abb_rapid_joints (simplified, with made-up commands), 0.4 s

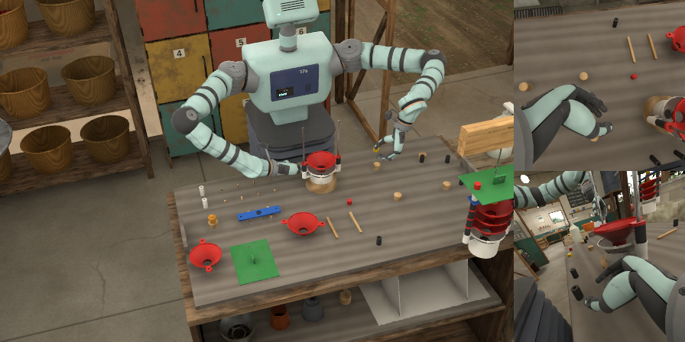R joints 84 63 -116 118 -142 -27 -72, 311 -55 49, -62 63 -47, 71 71 0, 18, tips 13 18 104, 13 61 105, 5 36 62. L joints 75 73 -65 102 134 -87 102, 456 187 151, -51 -60 -62, -66 -19 73, 19, tips 13 -23 104, 20 -55 106, 5 -55 105. Torso joints 270. Base. Camera 1873 -493 1306, -78 14 -62, 24 97 -8
T_ROB_R: MoveAbsJ [83.6,62.7,-115.5,117.6,-141.6,-27.2,-72.1], v10, fine, tool0;
T_ROB_R: g_MoveTo 18.1;
T_ROB_R: Set_thumb [12.6,17.8,104.1];
T_ROB_R: Set_index [13.1,60.9,105.0];
T_ROB_R: Set_middle [5.3,36.3,62.5];
T_ROB_L: MoveAbsJ [75.4,72.6,-64.7,102.1,134.1,-87.5,102.3], v10, fine, tool0;
T_ROB_L: g_MoveTo 18.6;
T_ROB_L: Set_thumb [12.9,-23.5,104.4];
T_ROB_L: Set_index [19.8,-54.5,105.6];
T_ROB_L: Set_middle [4.8,-54.8,105.1];
Set_torso [270.3];
Set_base [0.0,0.0,0.0];

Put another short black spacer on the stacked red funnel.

T_ROB_R: MoveAbsJ [80.3,61.7,-112.5,120.3,-141.1,-21.9,-76.7], v60, fine, tool0;
T_ROB_R: Set_thumb [12.7,17.7,104.1];
T_ROB_R: Set_middle [5.3,36.3,62.6];
T_ROB_L: g_MoveTo 19.0;
T_ROB_L: Set_thumb [12.9,-23.6,104.4];
T_ROB_L: Set_index [19.8,-55.3,105.6];
T_ROB_L: Set_middle [4.8,-54.3,105.1];
